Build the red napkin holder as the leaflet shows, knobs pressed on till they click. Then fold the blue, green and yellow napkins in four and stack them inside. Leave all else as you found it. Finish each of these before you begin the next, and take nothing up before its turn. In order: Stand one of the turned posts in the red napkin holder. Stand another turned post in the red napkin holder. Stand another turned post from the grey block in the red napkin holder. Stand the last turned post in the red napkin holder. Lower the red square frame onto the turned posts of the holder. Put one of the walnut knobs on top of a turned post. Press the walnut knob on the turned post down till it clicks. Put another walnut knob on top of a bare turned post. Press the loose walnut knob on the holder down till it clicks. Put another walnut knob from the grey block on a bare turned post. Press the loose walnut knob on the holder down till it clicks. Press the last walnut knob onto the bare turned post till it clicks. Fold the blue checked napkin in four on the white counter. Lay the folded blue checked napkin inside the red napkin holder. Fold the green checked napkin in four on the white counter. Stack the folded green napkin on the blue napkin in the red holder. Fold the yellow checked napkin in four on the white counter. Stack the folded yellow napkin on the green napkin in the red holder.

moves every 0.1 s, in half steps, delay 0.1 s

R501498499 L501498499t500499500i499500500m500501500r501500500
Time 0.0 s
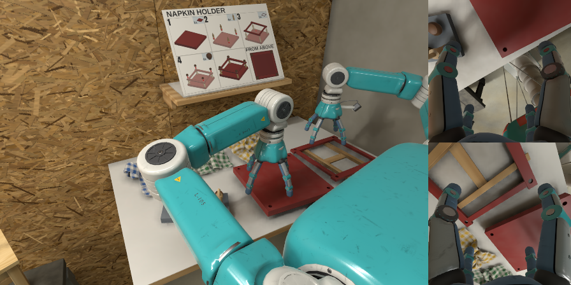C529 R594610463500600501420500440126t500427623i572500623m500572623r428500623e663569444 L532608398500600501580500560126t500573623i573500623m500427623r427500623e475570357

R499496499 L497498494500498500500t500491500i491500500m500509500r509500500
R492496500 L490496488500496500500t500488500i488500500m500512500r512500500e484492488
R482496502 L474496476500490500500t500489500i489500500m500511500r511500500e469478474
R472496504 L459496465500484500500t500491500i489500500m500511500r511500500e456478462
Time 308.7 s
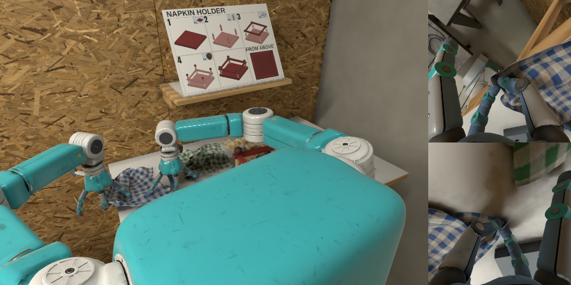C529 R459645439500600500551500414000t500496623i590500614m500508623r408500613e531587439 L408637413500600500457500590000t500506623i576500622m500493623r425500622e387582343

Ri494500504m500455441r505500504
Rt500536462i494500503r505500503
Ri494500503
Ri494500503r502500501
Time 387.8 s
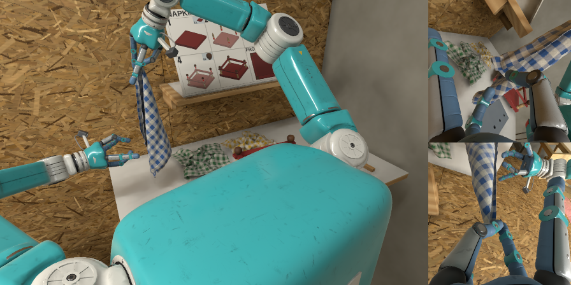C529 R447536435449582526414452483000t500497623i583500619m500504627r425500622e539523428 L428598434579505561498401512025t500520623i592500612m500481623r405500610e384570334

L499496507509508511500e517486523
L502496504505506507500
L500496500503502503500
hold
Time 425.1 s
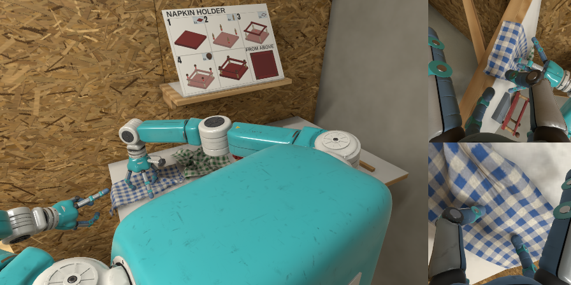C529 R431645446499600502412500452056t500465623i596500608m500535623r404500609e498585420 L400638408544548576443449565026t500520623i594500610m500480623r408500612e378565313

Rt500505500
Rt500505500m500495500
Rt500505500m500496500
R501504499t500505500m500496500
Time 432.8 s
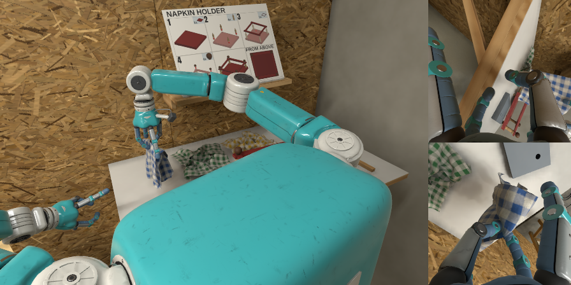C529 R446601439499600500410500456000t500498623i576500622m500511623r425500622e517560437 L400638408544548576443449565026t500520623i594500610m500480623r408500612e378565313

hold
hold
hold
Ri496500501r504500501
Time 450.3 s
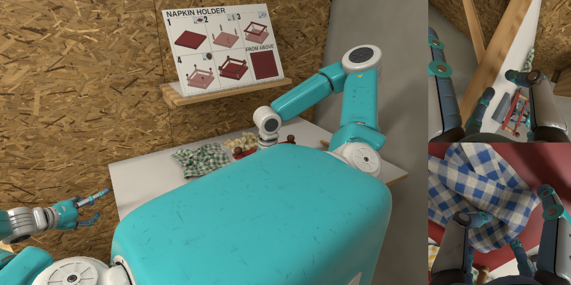C529 R541632433510599504408511463030t500477623i571500623m500521623r429500623e599545434 L400638408544548576443449565026t500520623i594500610m500480623r408500612e378565313

hold
hold
hold
R501496499499500504500m500500501
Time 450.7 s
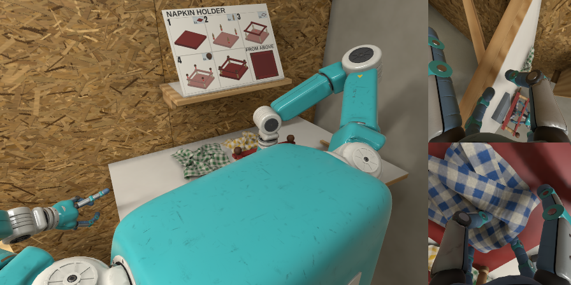C529 R541632433510599504408511463033t500477623i571500623m500523623r429500623e599545434 L400638408544548576443449565026t500520623i594500610m500480623r408500612e378565313

R499492499496500507500m500499501
R497488497495500512500m500497501
R497484497494500516500m500496500
R497480497494500519500m500496499
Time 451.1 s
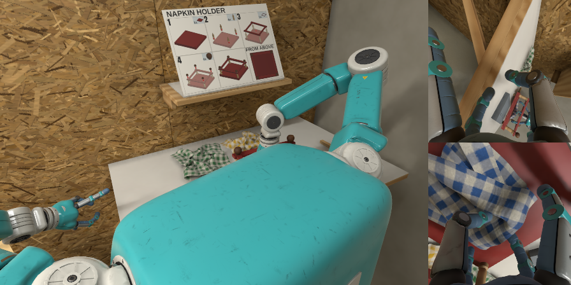C529 R540630433501600501407502463030t500477623i571500623m500521624r429500623e605547432 L400638408544548576443449565026t500520623i594500610m500480623r408500612e378565313

R497478497492500517500m500498498
R497474497493500513500m500501499
R497476497
R499486499m500503501
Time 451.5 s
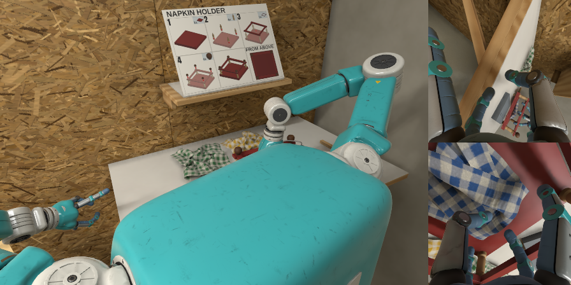C529 R539626432492600496407491463029t500477623i571500623m500520623r429500623e612550429 L400638408544548576443449565026t500520623i594500610m500480623r408500612e378565313

hold
R501498499
hold
R500496500
R500492500
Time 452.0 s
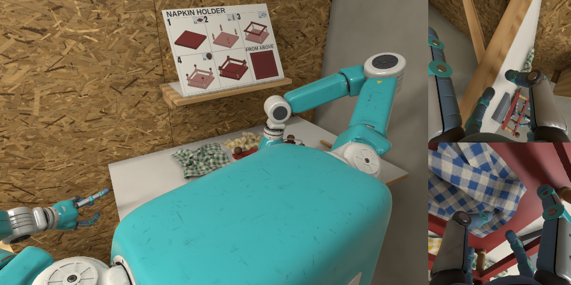C529 R539625432492600496407491463031t500477623i571500623m500521623r429500623e612549429 L400638408544548576443449565026t500520623i594500610m500480623r408500612e378565313

R501484499
R501474499501500499500
R501466499
R504462498
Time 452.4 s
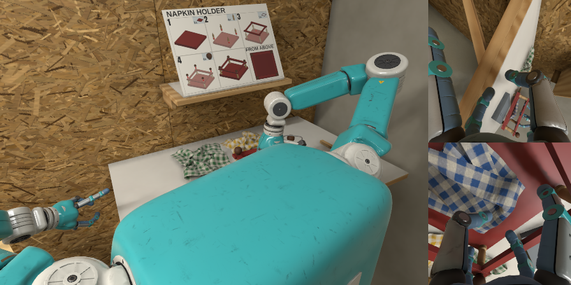C529 R539620432493600497407492463031t500477623i571500623m500521623r429500623e613549428 L400638408544548576443449565026t500520623i594500610m500480623r408500612e378565313

R511462502501498499500
R526462505501496499500
R536460508500492500500
R544462511500490500500
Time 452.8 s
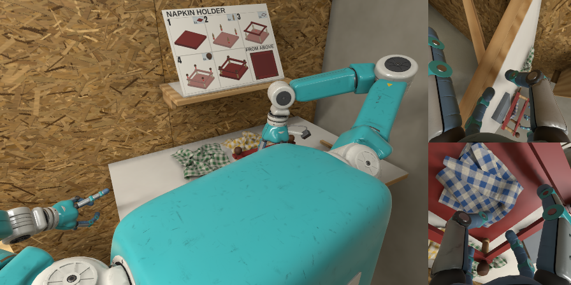C529 R544612433493600497409493460031t500477623i571500623m500521623r429500623e619552425 L400638408544548576443449565026t500520623i594500610m500480623r408500612e378565313

R551468512500488500500
R559476513500486500500
R563482517501484501500
R562488519501482501500
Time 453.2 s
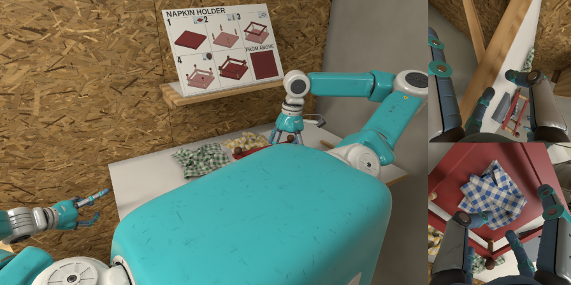C529 R556607436493600497413492451031t500477623i571500623m500521623r429500623e630563420 L400638408544548576443449565026t500520623i594500610m500480623r408500612e378565313

R556494516501482501500
R541496511501486501500e525530476
R526496507501492501500
R511498502500496500500
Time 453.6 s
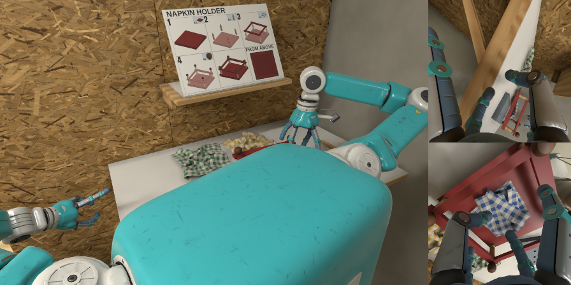C529 R565606439492600497418491443031t500477623i571500623m500521623r429500623e635570415 L400638408544548576443449565026t500520623i594500610m500480623r408500612e378565313

hold
R500498500
hold
hold
R500498500500504500500t500502500i512500495m500498500r489500495
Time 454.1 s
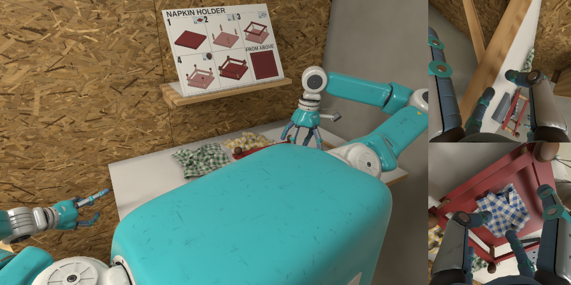C529 R566606439492600496419491442031t500477623i571500623m500521623r429500623e635570415 L400638408544548576443449565026t500520623i594500610m500480623r408500612e378565313

R500498500500512500500t500505500i525500485m500494500r475500486
R501498501499520499500
R500498503499528499500t500505500i516500489m500495500
R500498503499532499500t500502500m500498499
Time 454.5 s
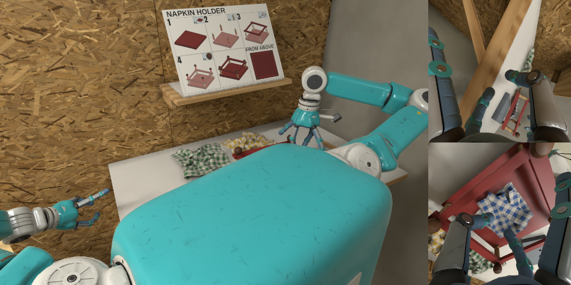C529 R566607440492600497412491454021t500482623i594500610m500516624r406500610e635570415 L400638408544548576443449565026t500520623i594500610m500480623r408500612e378565313

R502498504499534499500t500509496i501500500m500487493r500500499
R502498504497534497500t500503500i501500500m500499500r499500499
R500498506496536499500t500507497i498500501m500490496r501500501
R499498504497536500500t500511494i497500503m500484491r504500503
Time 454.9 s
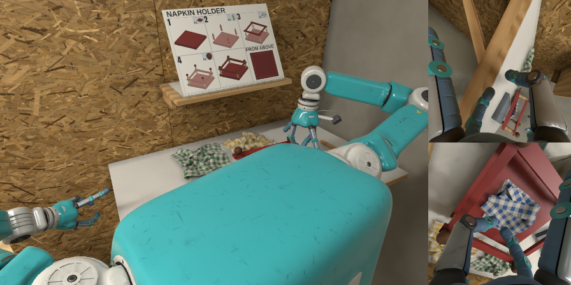C529 R566607441493600497404492475010t500487622i596500609m500510621r405500609e635570415 L400638408544548576443449565026t500520623i594500610m500480623r408500612e378565313

R500498503499534499500t500498501i501500499m500504502r499500499
R502498504499534499500
R502498504497534497500
R500500503497534497500
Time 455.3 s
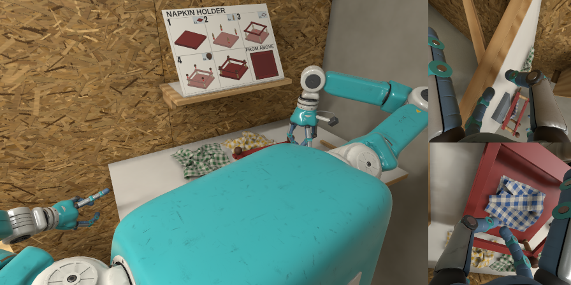C529 R566607442492600497400492502010t500487622i595500609m500511622r405500609e635569415 L400638408544548576443449565026t500520623i594500610m500480623r408500612e378565313

R500498503499536499500
R502498504499536499500
R502498504499534499500
R500498503497534497500
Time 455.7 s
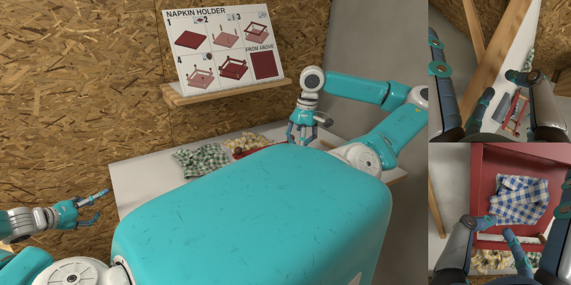C529 R566607443493600497404494528015t500485623i596500609m500514623r404500608e634569415 L400638408544548576443449565026t500520623i594500610m500480623r408500612e378565313

R500498503496534499500e499490499
R502498504497534500500
R502498504499536499500
R499498504499536499500
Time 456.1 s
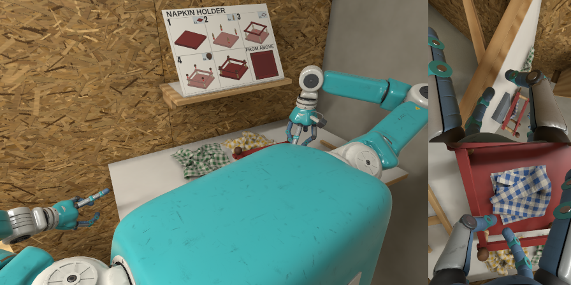C529 R566607444493600497417496555016t500485623i596500608m500514623r404500608e634567415 L400638408544548576443449565026t500520623i594500610m500480623r408500612e378565313

R499500504497534497500
R502498504497534497500
R502498504499534499500
R502498504499534499500
